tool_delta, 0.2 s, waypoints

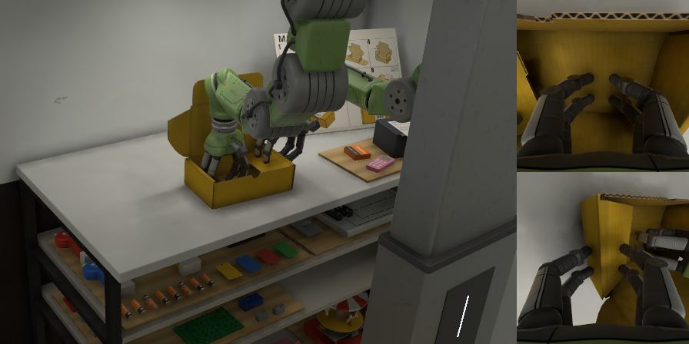R 97 770 1601, -40 88 -26, -74 -47 -48, 40, tips 18 -23 147, 18 33 151, -18 33 151, -18 -23 146. L -21 810 1523, 6 100 6, -84 8 -53, 21, tips 19 16 144, 18 -21 146, -18 -21 147, -18 17 144. Base. Camera 826, 3 45 89, 100 -8 0

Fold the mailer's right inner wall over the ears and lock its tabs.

R497497515519500500498t500500500i500498500m500492498r500500500 L503500512502501500504t500505503i500501500m500500500r500504502 B500500500
